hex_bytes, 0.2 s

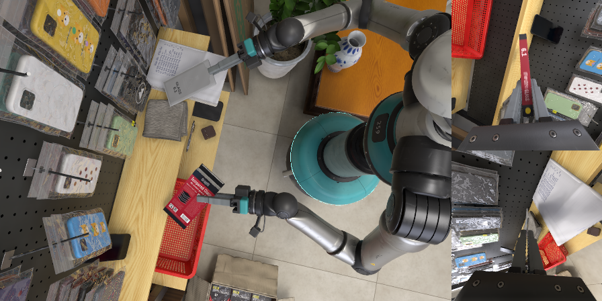R -42 870 332, -86 43 -27, 41 90 13, 3. L -72 913 -21, -95 28 9, -30 -90 -32, 16. Camera 1002, -1 99 12, 100 1 0

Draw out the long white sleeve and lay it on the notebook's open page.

9D88718C7819934893FFF800800800800800800FF4
